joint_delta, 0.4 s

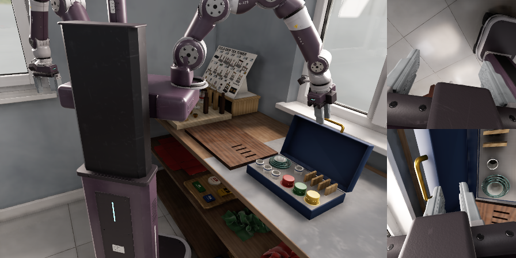R joints 82 28 35 81 31 20 23, 171 -672 279, 22 -30 -93, -69 62 -37, 26. L joints 66 32 15 111 0 22 -66, 203 516 258, 0 0 -100, 0 -100 0, 94. Torso joints 837. Base. Camera -825 -400 645, 89 19 -42, 22 -97 3

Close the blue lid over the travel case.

R435567440470451461659501 L500500500500501500499500 B500500500
